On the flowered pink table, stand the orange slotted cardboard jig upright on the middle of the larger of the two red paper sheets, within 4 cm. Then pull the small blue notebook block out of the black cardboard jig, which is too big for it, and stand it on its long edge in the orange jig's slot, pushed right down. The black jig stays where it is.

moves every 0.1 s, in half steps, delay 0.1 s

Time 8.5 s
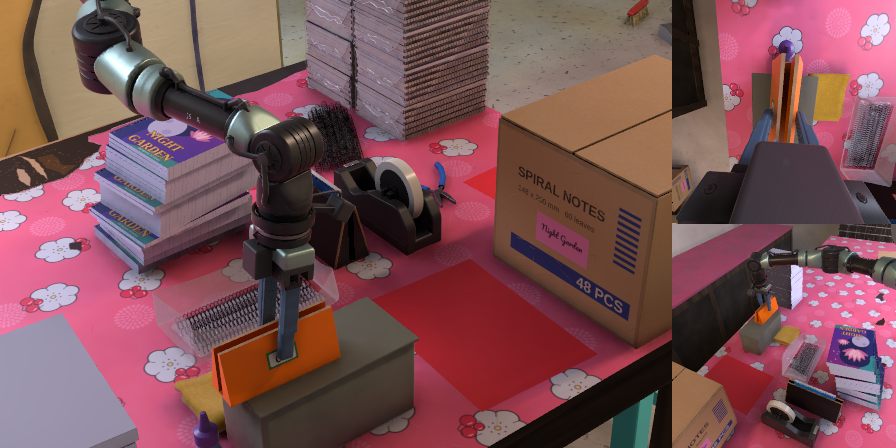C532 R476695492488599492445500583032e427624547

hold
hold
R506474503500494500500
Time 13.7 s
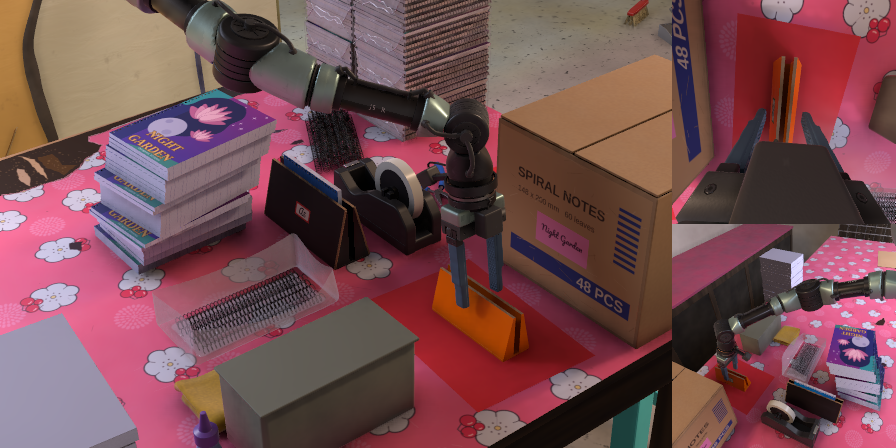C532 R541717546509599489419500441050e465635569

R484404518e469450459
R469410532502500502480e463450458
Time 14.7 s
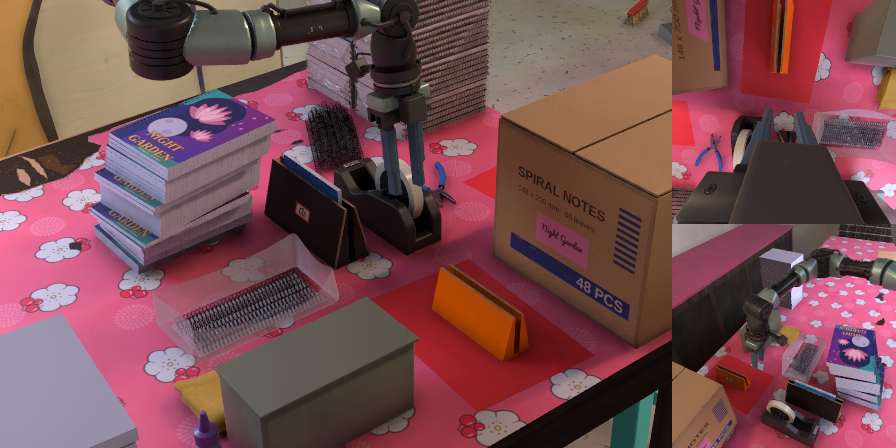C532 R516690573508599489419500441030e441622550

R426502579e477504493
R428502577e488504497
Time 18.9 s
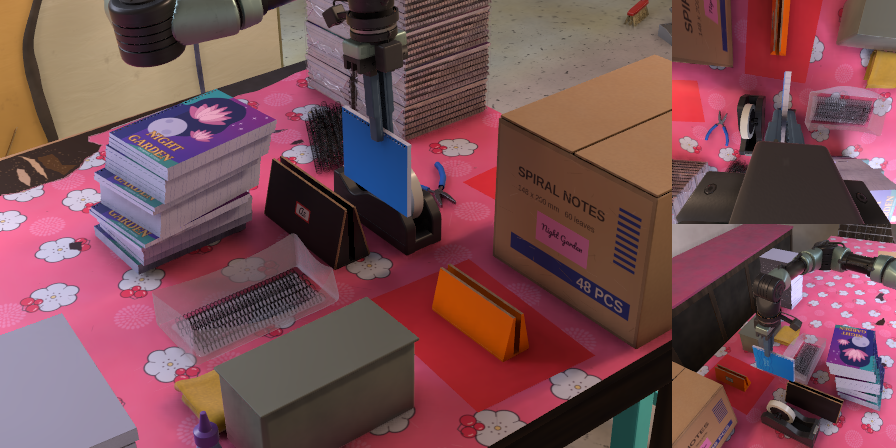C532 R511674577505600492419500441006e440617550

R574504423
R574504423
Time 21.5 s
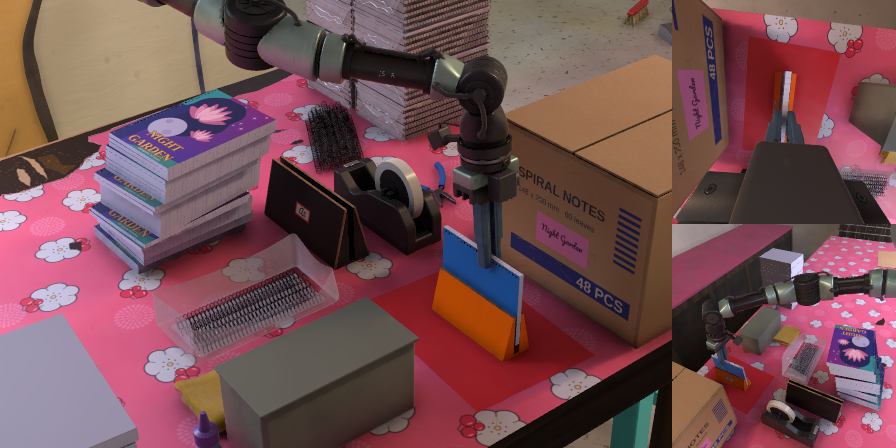C532 R544704543506599492419500441006e469629571

R500516498
R500510500
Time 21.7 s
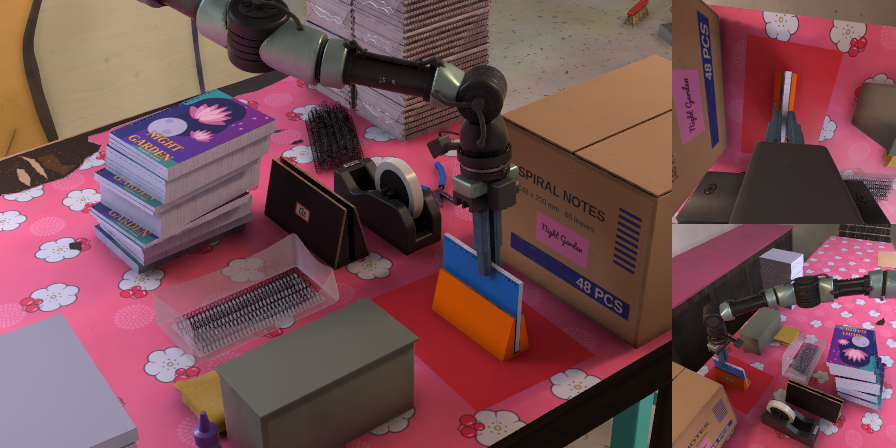C532 R544707543506599492419500441006e470630572

hold
hold
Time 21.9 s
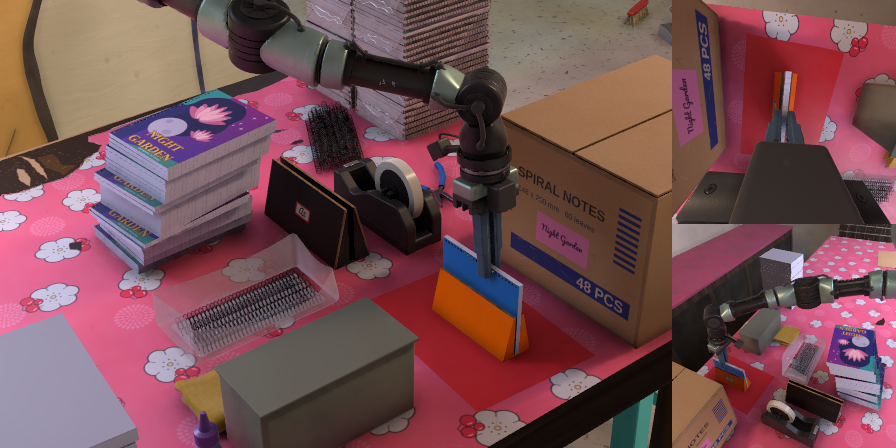C532 R544707542506599492419500441006e470631573

hold
R500500500
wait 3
R500500500500500500524
hold
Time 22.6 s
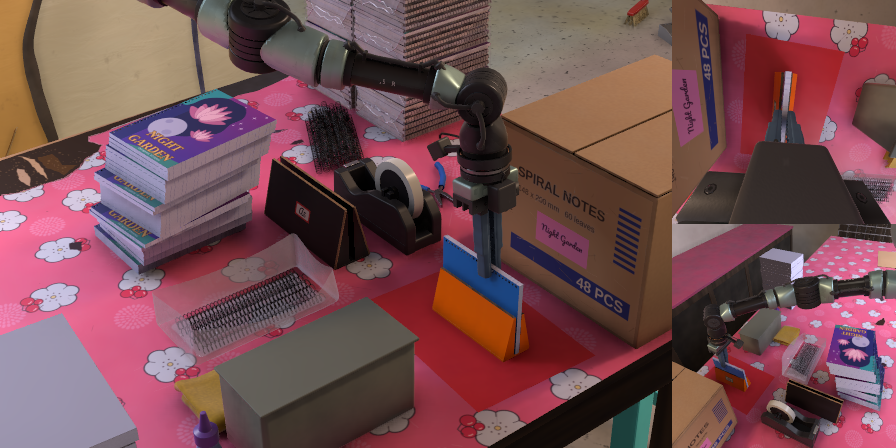C532 R544707542506599492419500441006e470631573

hold
hold
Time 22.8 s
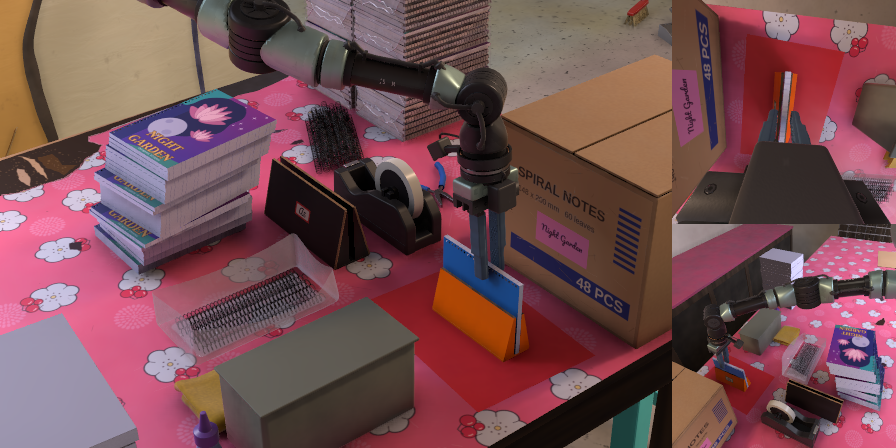C532 R544707542506599492419500441025e470631573

R500492500
R500464500
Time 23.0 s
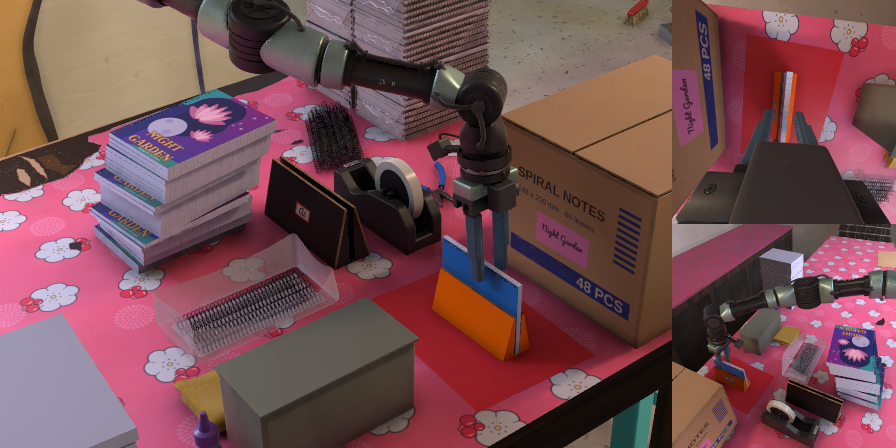C532 R544707542506599492419500441030e470631573

R496434502500500500540
R489418507500500500540
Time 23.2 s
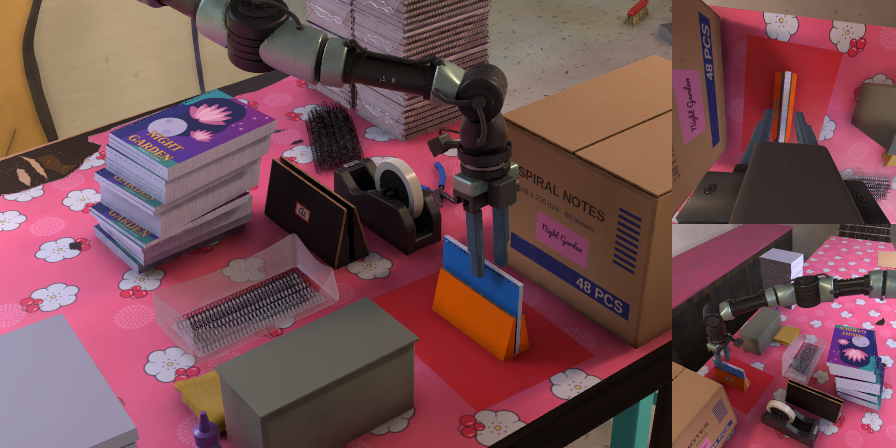C532 R544704543506599492419500441030e469629571

R481418512500500500540
R472432515502500500534
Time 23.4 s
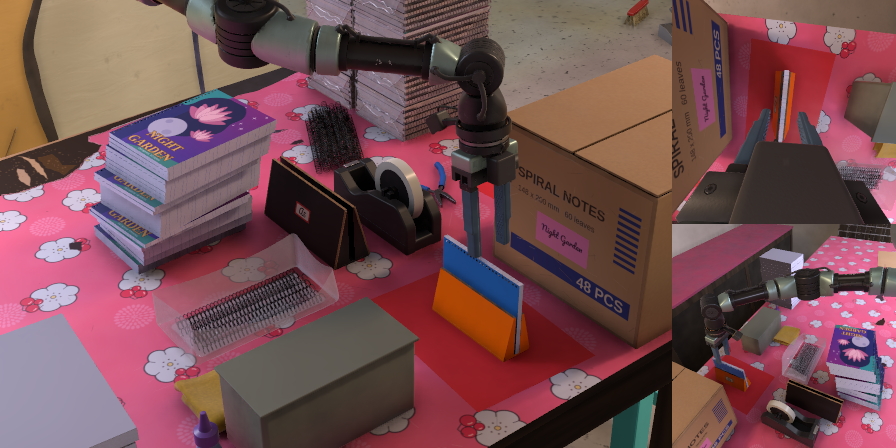C532 R543695543506599491419500441046e466626567

R468450518e464478464
R479476512500500502500e480486482
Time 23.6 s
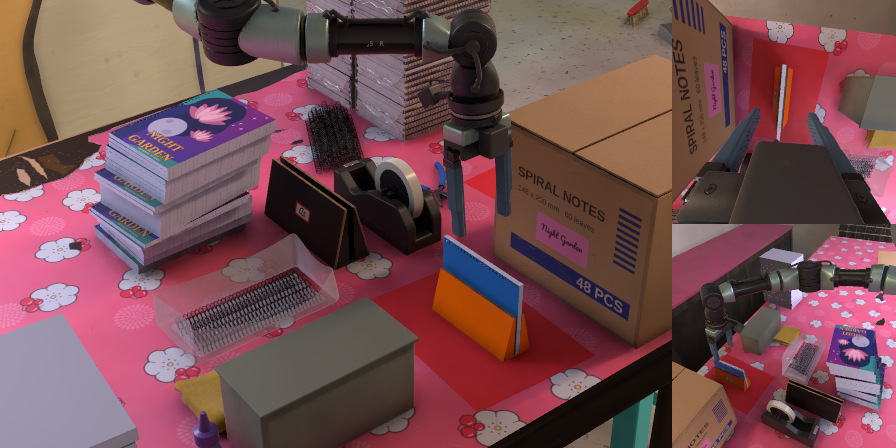C532 R540687545507599491419501441075e461623562

Re496492496
R500502500
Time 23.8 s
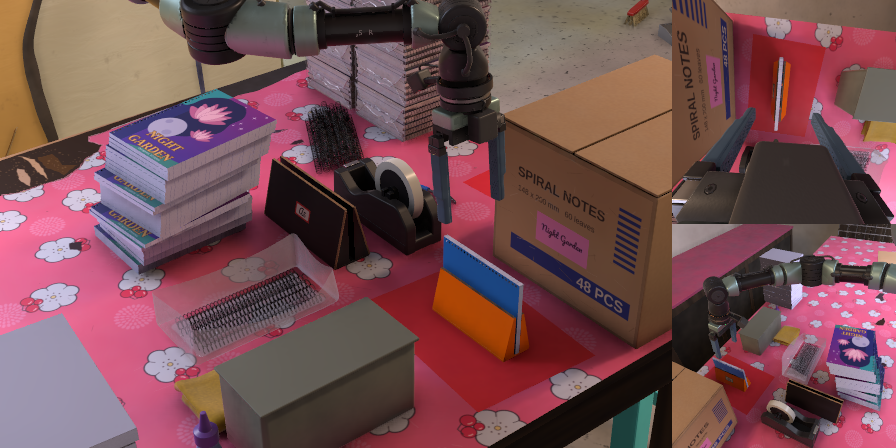C532 R537683546507599491419500441080e458621560

hold
hold
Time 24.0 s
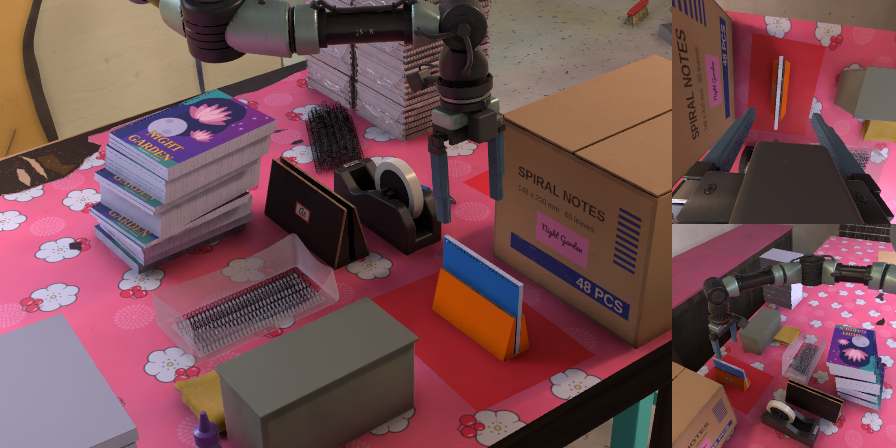C532 R537684546506599491419500441080e458621560

hold
hold
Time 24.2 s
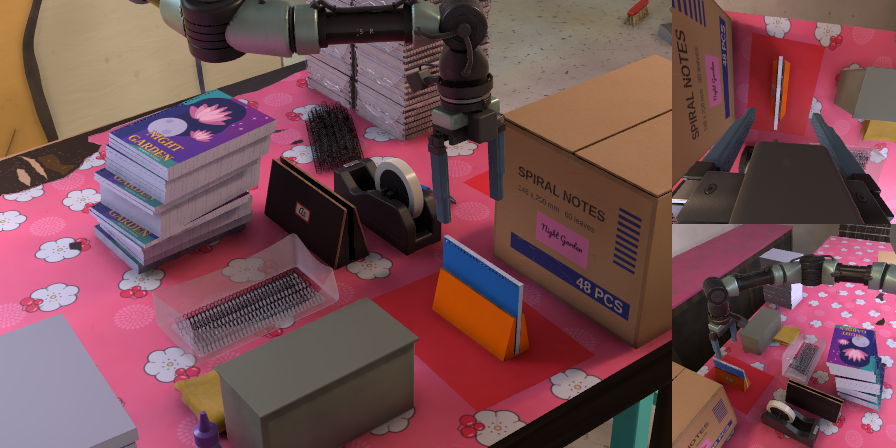C532 R537684546506599492419500441080e459621560

hold
hold
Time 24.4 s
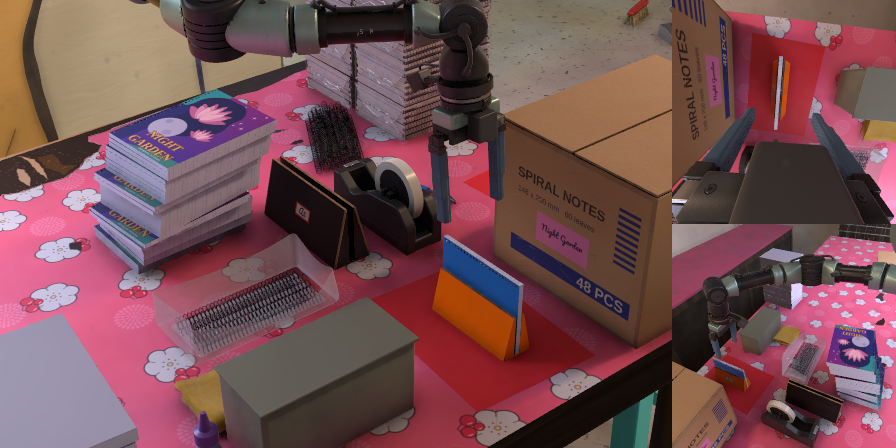C532 R537684546506599492419500441080e459621560

hold
hold
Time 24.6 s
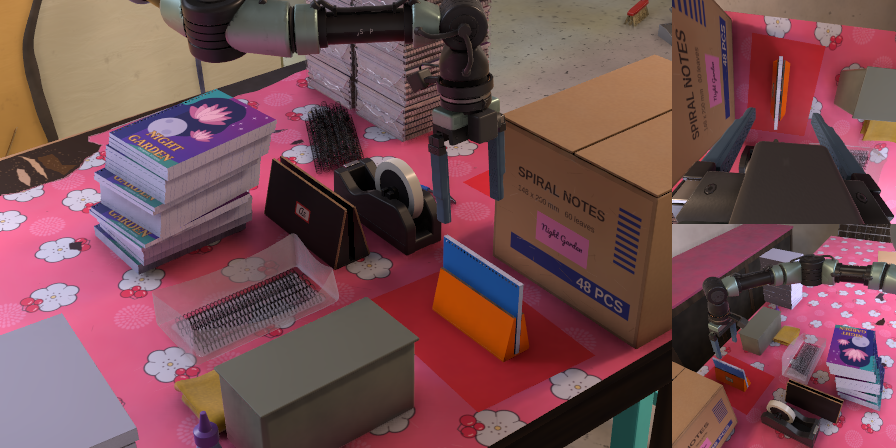C532 R537684546506599492419500441080e459621560

hold
hold
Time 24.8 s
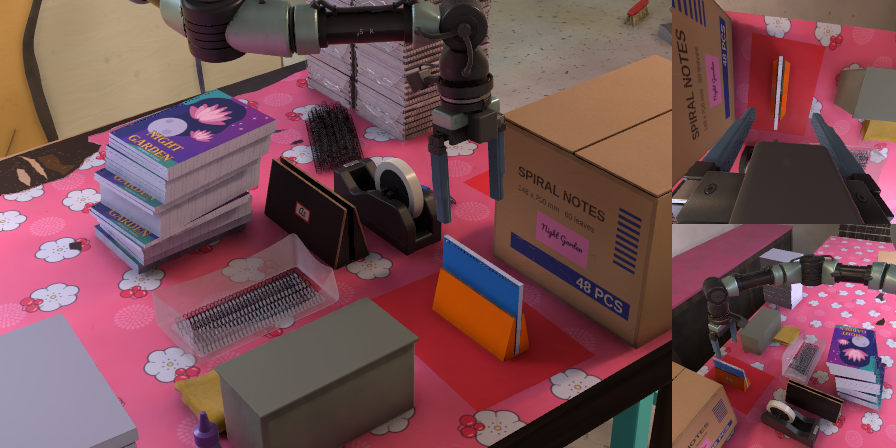C532 R537684546506599492419500441080e459621560

done
